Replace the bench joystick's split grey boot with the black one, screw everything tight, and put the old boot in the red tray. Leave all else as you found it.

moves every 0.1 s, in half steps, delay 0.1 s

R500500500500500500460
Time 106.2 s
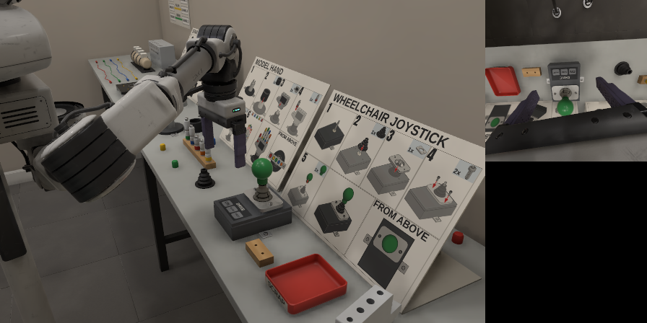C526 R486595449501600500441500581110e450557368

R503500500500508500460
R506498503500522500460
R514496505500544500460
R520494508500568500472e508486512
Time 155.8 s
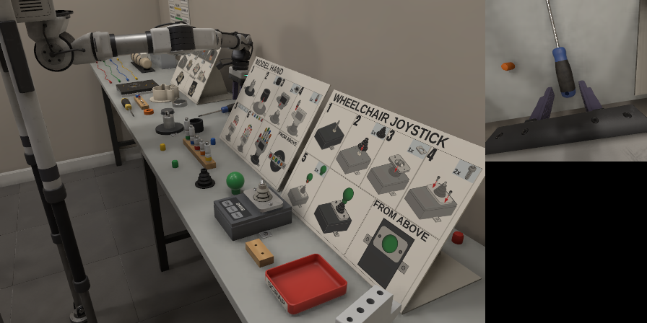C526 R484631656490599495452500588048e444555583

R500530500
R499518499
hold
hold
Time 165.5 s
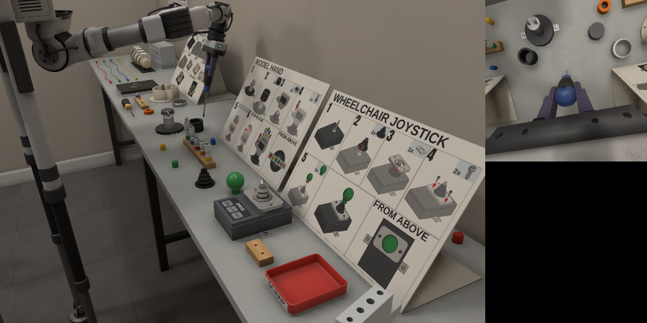C526 R458599642475596487453500588031e447540563

R503512500509500484500
R503512500505500491500
hold
hold
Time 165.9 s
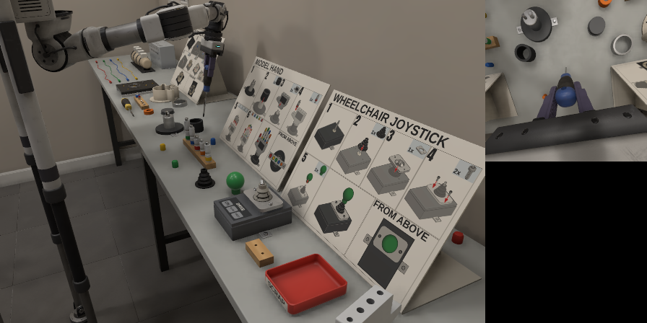C526 R458598642482598491453499588031e446539559

hold
R503498500
R503484500
R503468500e496476499
R500460500
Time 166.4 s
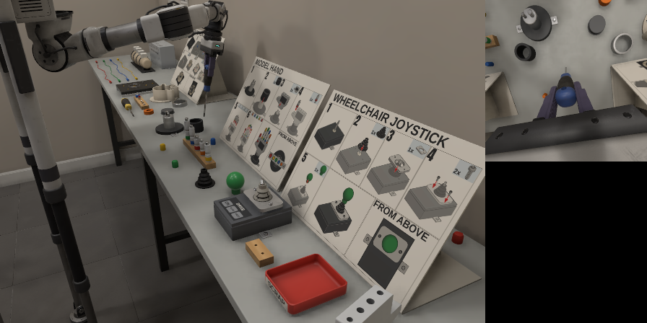C526 R458598642483598492453500588031e446538558

R500470500
hold
hold
R500500500
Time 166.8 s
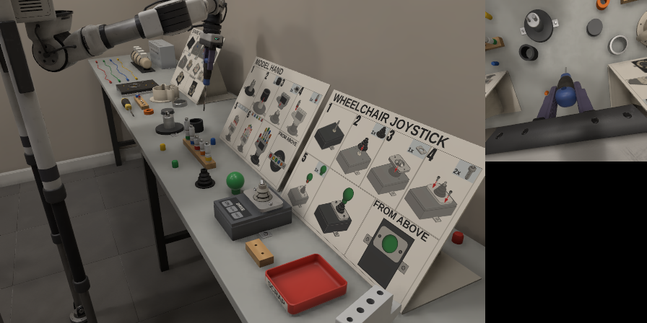C526 R458592642484598492453500588031e446535559

hold
R500492500
R500476500
R499450499
R498424496e490462502
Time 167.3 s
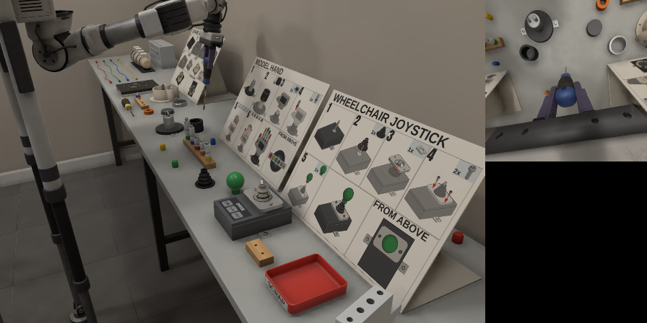C526 R458590642483598492453500588031e446534559

R497412486500510497500e487450488
R493412472500530494500e481444464
R490430458502556489500e479446437
R489454452504582484500e478458423
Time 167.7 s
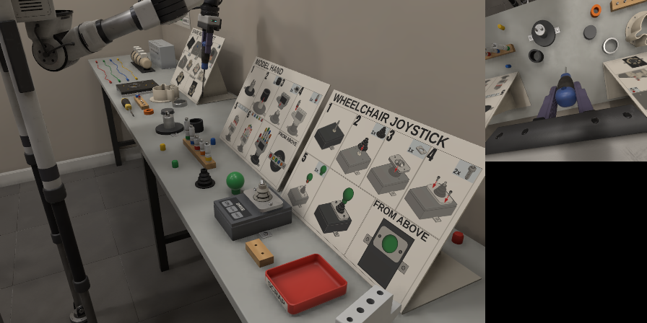C526 R457574639485599493461500592031e443525556

R489474452502592483500e484482423
R491488454498588485500e493506439
R492496461497570489500e494506454
R494500471497548492500
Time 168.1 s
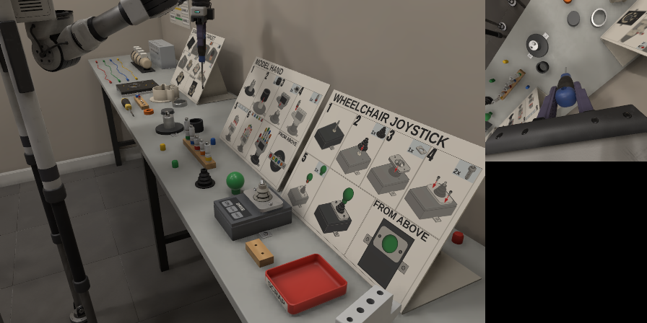C526 R455567630495600501518500598031e440521541

R498500482497528494500
hold
hold
R500500500
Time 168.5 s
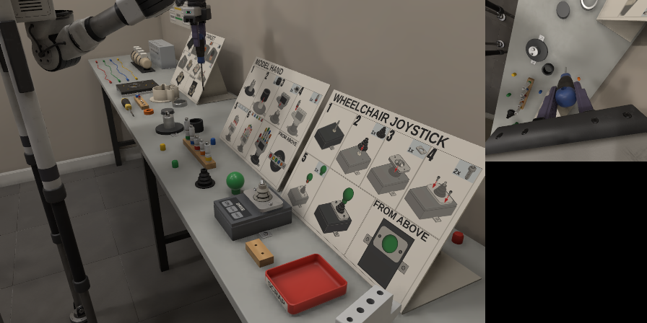C526 R455567625500600500541500591031e438519537

hold
hold
B499497500
B497493500
B494488500
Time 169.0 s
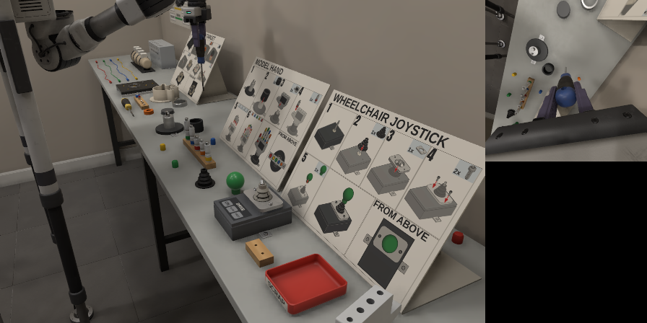C526 R455567625500600500540500591031e438519537

B491483500
B488478500
B486474500
B485470500
